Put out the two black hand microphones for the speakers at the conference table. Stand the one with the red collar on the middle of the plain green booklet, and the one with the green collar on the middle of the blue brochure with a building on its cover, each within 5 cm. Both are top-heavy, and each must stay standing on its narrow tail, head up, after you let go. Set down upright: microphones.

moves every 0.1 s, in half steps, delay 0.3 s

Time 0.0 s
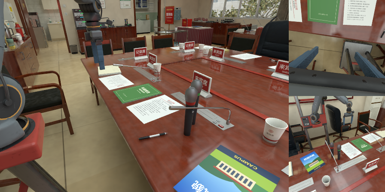C527 R438561463500600500543500410128e415443371

hold
R508492496500496500500
R518482490502492500500
R536466479504486498500
R553454469506478496500
R569454458508474496500
R581458450508472496500
R587470448506470496500
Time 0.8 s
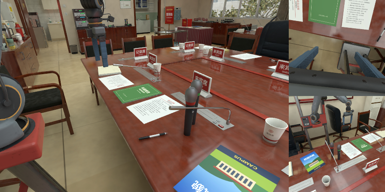C527 R447553457502600504555502417128e416441364

R591482446506470496468
R593490444506470496500
R591496444508470496500
R591500446508470494500
R591500444508470494500
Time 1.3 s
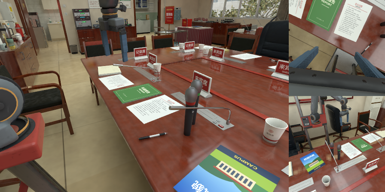C527 R469547444502599511575506434122e418438352

R593500444506470494500
R593500444506470494500
R591500446506470494500
R589500446508472494500
R591500444508470494500
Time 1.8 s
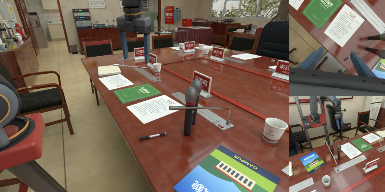C527 R496547427501598520592507461096e422438348

R591500444506470496500
R591504446506470496500
R591512444508470494500
R587522446508470494500
R585532448508470494500
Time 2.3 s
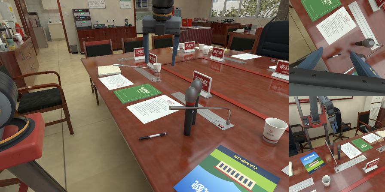C527 R518547414498596526599506487096e434440347

R579542452506472496500
R569546456506474496500
R551540469506480496500
R535528477504486496500
R518516488
